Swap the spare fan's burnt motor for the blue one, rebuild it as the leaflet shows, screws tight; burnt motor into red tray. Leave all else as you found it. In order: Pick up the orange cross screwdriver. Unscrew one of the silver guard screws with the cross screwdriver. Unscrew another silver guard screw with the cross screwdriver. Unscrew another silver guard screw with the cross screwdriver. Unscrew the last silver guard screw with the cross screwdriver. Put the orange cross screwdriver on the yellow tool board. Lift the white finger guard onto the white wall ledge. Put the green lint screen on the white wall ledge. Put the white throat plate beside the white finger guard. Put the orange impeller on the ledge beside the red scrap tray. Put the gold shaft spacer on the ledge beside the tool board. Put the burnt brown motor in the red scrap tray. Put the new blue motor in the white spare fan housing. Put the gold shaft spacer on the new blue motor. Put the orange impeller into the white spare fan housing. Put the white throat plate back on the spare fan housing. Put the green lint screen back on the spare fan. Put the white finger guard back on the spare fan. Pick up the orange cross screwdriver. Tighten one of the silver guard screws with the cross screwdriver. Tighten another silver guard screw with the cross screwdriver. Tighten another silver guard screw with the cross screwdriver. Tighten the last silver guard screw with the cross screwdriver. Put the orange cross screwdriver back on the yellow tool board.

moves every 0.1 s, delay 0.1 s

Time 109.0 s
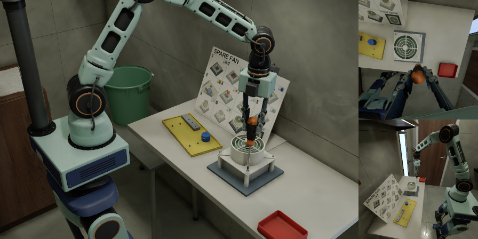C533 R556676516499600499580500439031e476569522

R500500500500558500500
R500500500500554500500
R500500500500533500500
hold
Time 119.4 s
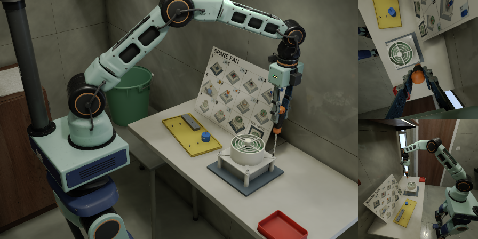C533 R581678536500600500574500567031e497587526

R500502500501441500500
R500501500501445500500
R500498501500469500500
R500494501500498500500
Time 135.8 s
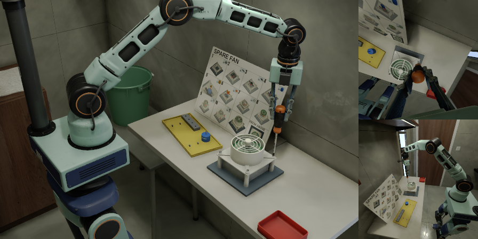C533 R581678536500600500599500483031e496587529

R501504500500440500500
R501504500500440500500
R501504501500441500500
R500504500500441500500
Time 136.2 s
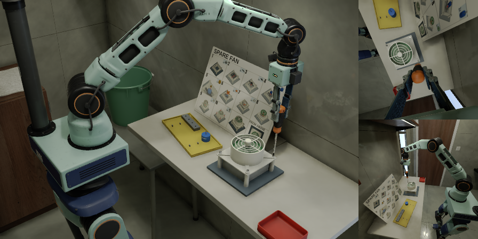C533 R581677536500600500574500567031e497586524

R500504500500441500500
R500504500500440501500
R500504500500441501500
R500504500500440500500
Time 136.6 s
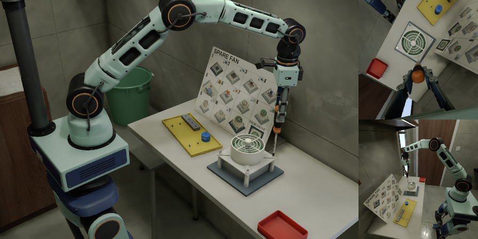C533 R581677537500600501495499600031e497586519

R500504500500441500500
R500504500500441501500
R500504500500440500500
R500504500500440500500e504504484
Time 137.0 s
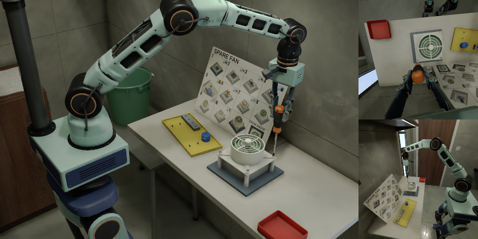C533 R581677537500600501419499558031e499587514

R500504500500440500500e505506484
R500504499500441501500
R500504499500441500500
R500504499500440500500
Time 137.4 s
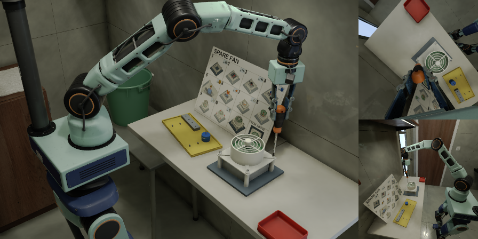C533 R581677537499600501404500473031e500589508

R500504499500440500500
R500504499500441500500
R500504499500440500500
R501503500500444500500
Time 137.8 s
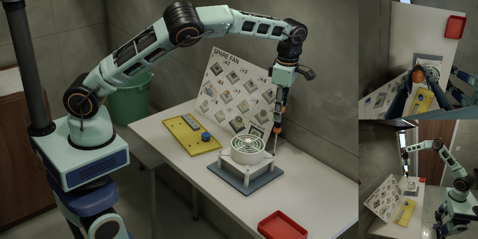C533 R581677536499600501461501408031e501590503

R501500500500468501500
R500497500500497501500
R499496500500527500500
R499497500500548500500
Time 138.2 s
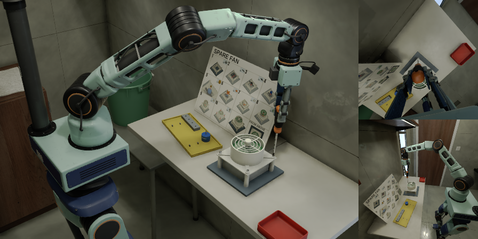C533 R581677536499600501506501400031e502592501

R500499500500557500500
R501500501500557500500e497495508
R500499501500557500500
R500499500500558500500
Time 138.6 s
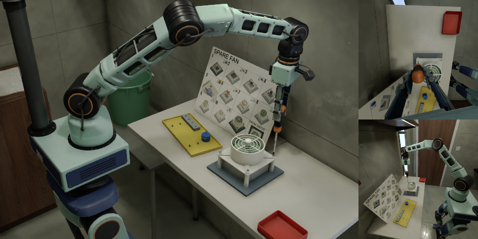C533 R581676536499600502433500426031e501590505

R500499500499558500500
R500500500500558500500
R501500501500558500500
R500500500500558500500
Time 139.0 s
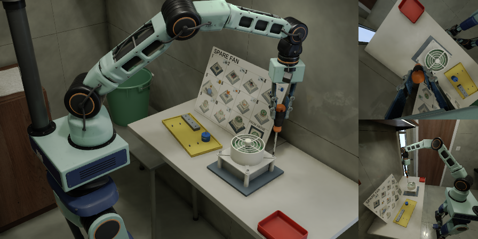C533 R581676537499600502400499505031e499587510

R500500500500558500500
R500500500500558500500
R501499500500558500500
R501499500500558500500
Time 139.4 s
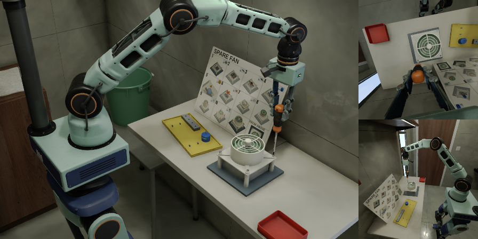C533 R581676537500600502441499581031e498586515

R500499499500558500500
R500500499500557500500e498500509
R500500500500558500500
R500500500500558500500
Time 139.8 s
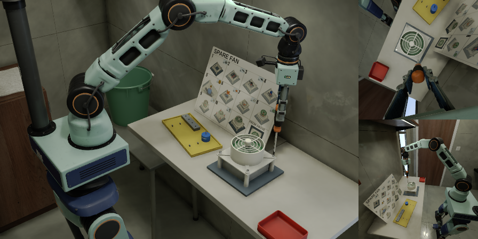C533 R582676536500600501526499597031e497586520

R500500500500558500500
R500500499500558500500
R500500499500558500500
R499500500500558500500
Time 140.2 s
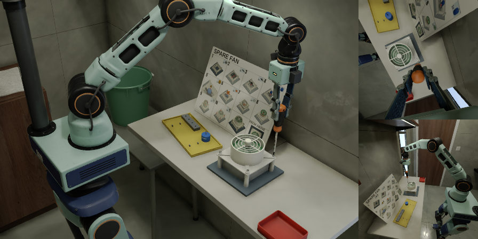C533 R582676536500600501591500541031e496586526

R499500501500557500500
R499500500500558500500
R500500500500558500500
R500500500500559500500
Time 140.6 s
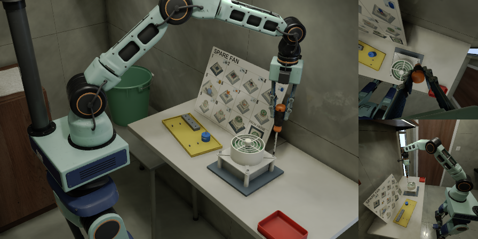C533 R581676536500600500590500456031e496587531

R500499500500558500500
R499499500500554500500
R499500500500534501500
hold
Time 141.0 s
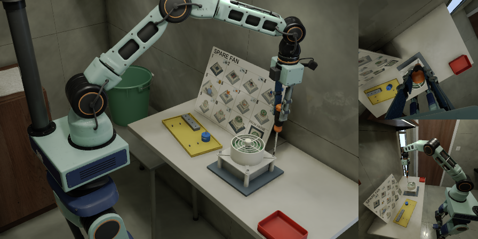C533 R581676536500600501524501403031e495589536

hold
R500500500500500500500
hold
hold
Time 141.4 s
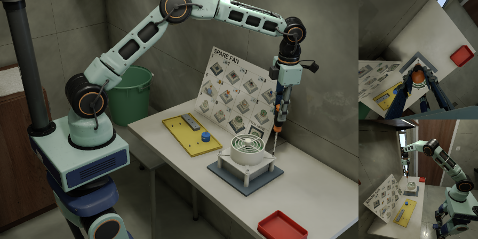C533 R581676536499600501514501401031e496590537

R500503500
R500507500500496500500
R500506500500475500500e501497493
R500504500500453500500e500495488
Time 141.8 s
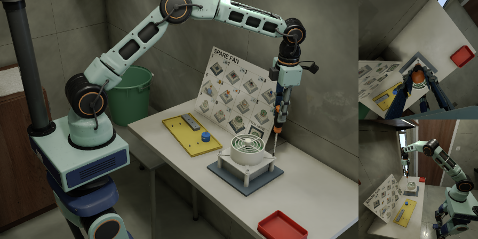C533 R581677536499600501516501401031e496590537

R501504500500443500500
R501504499500442500500
R501504499501441500500
R501504499501441500500
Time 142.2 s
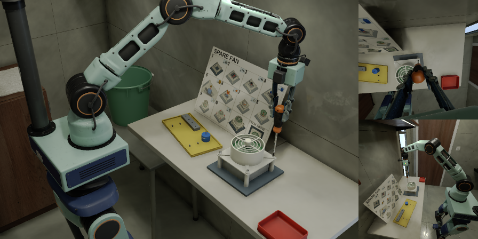C533 R581677537499600499581500442031e496588532

R501504500500440500500
R501504500500440500500
R501504500500440500500
R500504500501441500500
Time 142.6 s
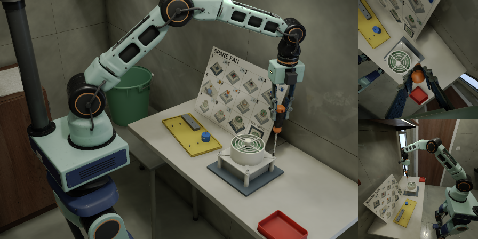C533 R581677537500600500596500528031e497587527

R500504500501440500500
R501504500500440500500
R501504500500441500500
R501504500500440501500
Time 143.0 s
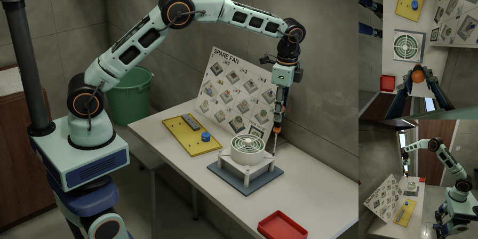C533 R581677537501600500539500592031e497586522

R500504500501441501500
R500504500501441500500e503502483
R499504500500441500500e503502483
R500504500500440500500
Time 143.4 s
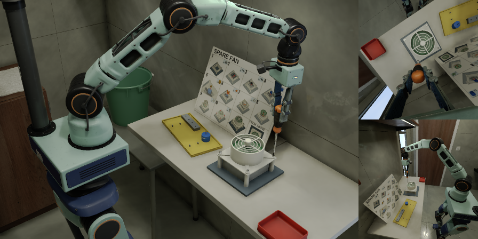C533 R581677537500600501452499588031e498586516

R500504499500440501500
R500504499500441501500
R500504499500441500500
R500504499500441500500
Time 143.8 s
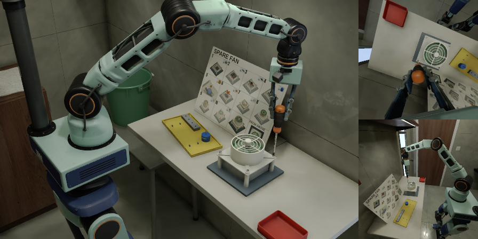C533 R581677537500600501401500517031e499588510

R500504499500441500500
R501504499500441501500
R501504499500440501500
R500504499500440500500
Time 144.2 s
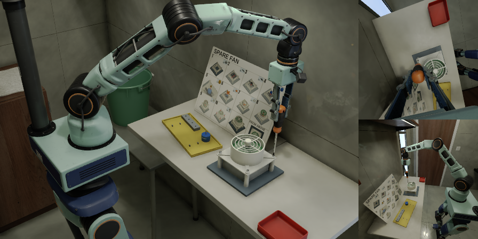C533 R581677537499600501425500434031e501590506

R500504499501440500500
R500503499501445500500
R500500499500468500500
R500497500500497500500
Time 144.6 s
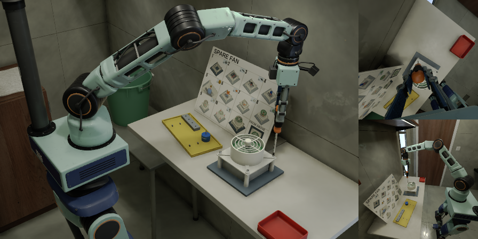C533 R581677536499600501502501400031e502592501

R500496500500527500500e499498501
R500497500500548500500
R500499500500556500500
R500499501500557500500
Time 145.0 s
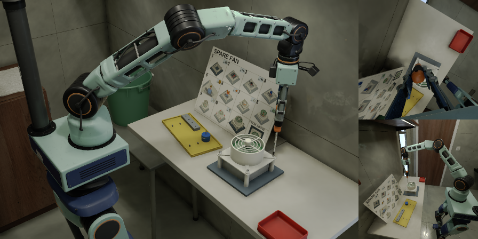C533 R581676536499600501471501404031e502591502

R500500500500558500500
R500500500500559500500
R501499500500558500500
R500499500500558500500
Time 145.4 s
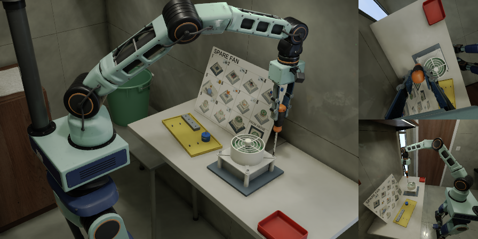C533 R581676537499600502408500462031e500588507

R500500500500558500500
R500500500500559500500
R500500500500558500500
R500500500500557500500
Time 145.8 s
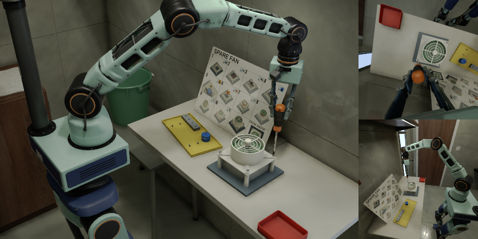C533 R581676537500600502412499548031e499586512

R501499500500557500500
R501499500500558500500
R500500500500558500500
R500500500500558500500
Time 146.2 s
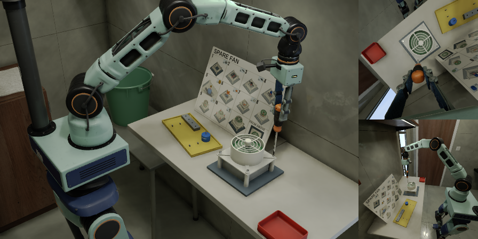C533 R582676537500600501481499598031e497586518

R500500500500558500500e499501509
R500500499500559500500
R500500499500558500500
R500499500500558500500
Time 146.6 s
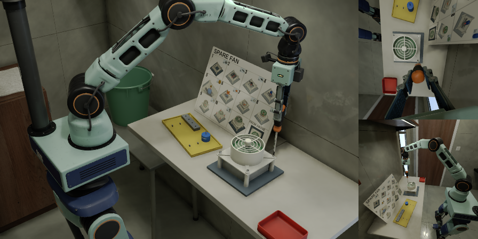C533 R582676536500600501565499576031e497586522

R499500500500558500500
R499500500500557500500
R499500500500558500500
R500500500500558500500
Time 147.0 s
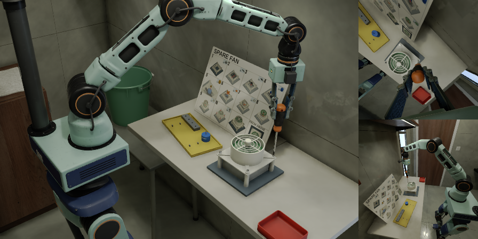C533 R581676536500600500600500498031e496587528

R500500500500558500500
R500500500500558500500
R499500500500558500500
R499500500499554500500
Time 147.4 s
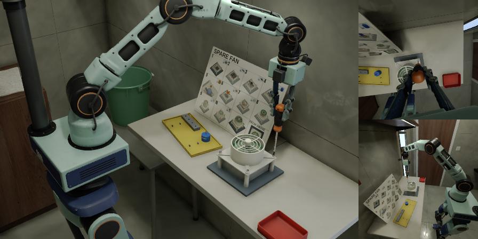C533 R581676536499600501562501421031e496588533

R500500500499533500500
hold
hold
R500499500500500500500
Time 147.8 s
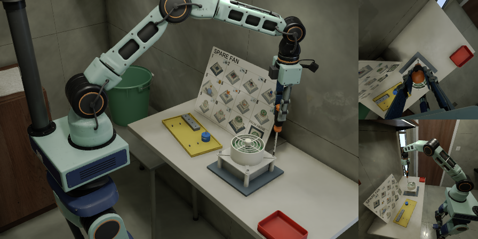C533 R581676536499600500514500401031e495589537

hold
R500500500
R500501500501500500500
R499502501
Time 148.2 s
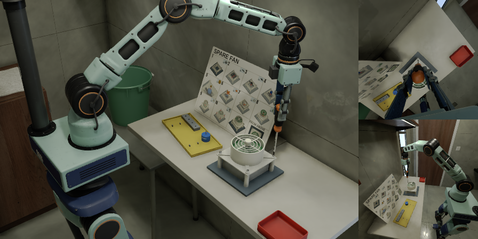C533 R581676536499600500514500401031e495589537

hold
hold
hold
R500503499
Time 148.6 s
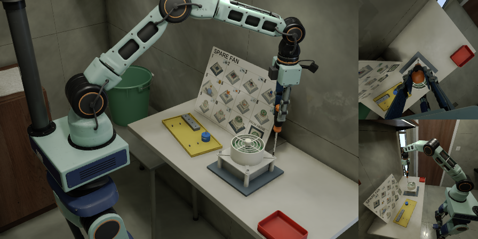C533 R581677537499600500514501401031e495589537

R500505499500496500500
R501505500500477500500
R501504500500456500500
R501504500501446500500
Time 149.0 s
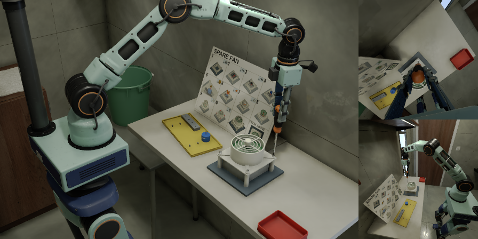C533 R581677537499600500528500404031e496589536

R501504500501444500500
R500504500500443500500
R501504500500443500500e502496485
R501504500501444500500
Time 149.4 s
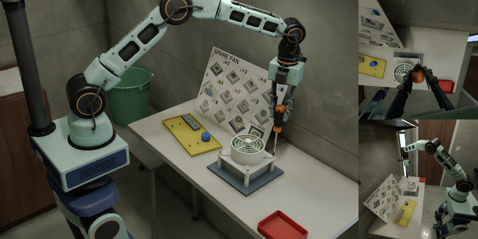C533 R581677537500600500590500456031e496588531

R501504499501444500500
R501504500500443500500
R501504501500443500500
R501504500500443500500
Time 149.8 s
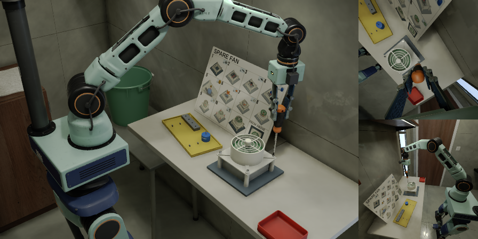C533 R581677536500600500592500538031e497586525

R500504500501444500500
R500504500501444500500
R501504501501443500500
R501504501500444500500
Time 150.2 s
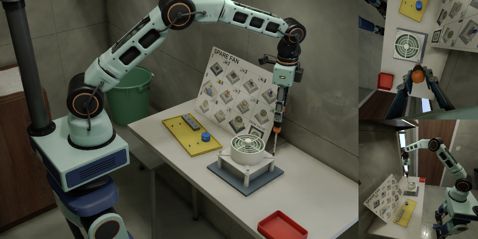C533 R581677536500600501532499595031e497586520

R500504501501444500500
R500504500501444500500
R500504500501443500500
R500504501501444500500e504504484
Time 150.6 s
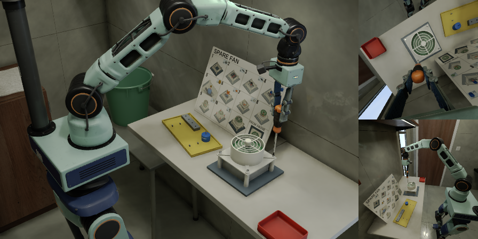C533 R581677537500600501450499587031e498586516

R500504501500444500500e505505484
R500504500500443500500e505505486
R500504500501443501500
R500504499501445501500
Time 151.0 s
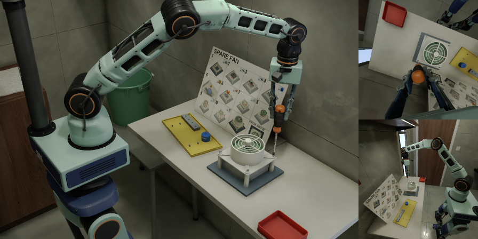C533 R581677537500600501402500519031e499588510

R500504500501444500500
R500504500501443500500
R500504500500443500500
R500504500500444500500
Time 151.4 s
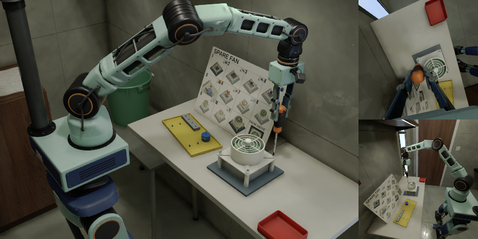C533 R581677537499600501420500439031e501590505

R500504499501444500500
R500504499501444500500
R500504500500448500500
R500504500500467500500
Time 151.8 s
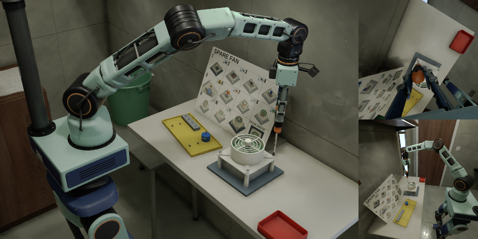C533 R581677536499600501493501400031e502592501

hold
hold
hold
R500498500500502501500
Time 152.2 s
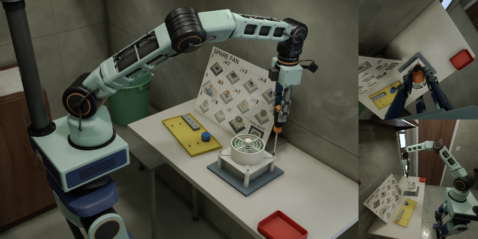C533 R581677536499600501521501402031e503593499

R500492501500508501500
R498491504500527500500
R495494509500546500500
R491496517500555500500e493489513
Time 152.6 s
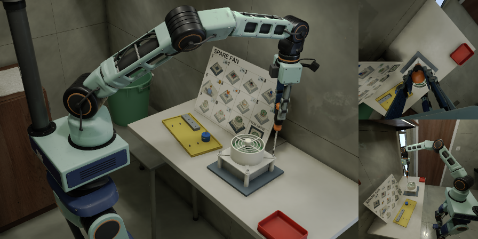C533 R581674537499600501502501400031e502591501

R487497523500557500500e491487515
R483498527500556500500
R480498529500556500500
R478499528500557501500
